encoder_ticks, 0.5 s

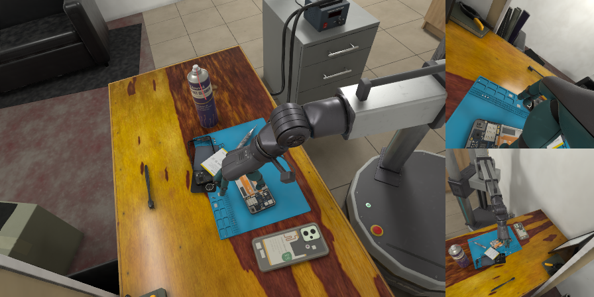R joints 54 88 146 -3 -50 6, 492 -597 52, 3 -1 -100, 51 -86 2, 77, tips 15 1 122, 24 94 122, 6 93 123, -9 31 78, -19 32 70. Torso joints 530. Camera 762 -408 665, -47 -38 -80, -47 87 -13
2664,3050,146,2016,1481,2120,77,15,1,122,24,94,122,6,93,123,-9,31,78,-19,32,70,530

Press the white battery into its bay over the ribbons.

2667,3048,168,1840,1454,2422,70,15,3,122,24,92,123,6,92,123,-9,31,77,-18,32,70,530
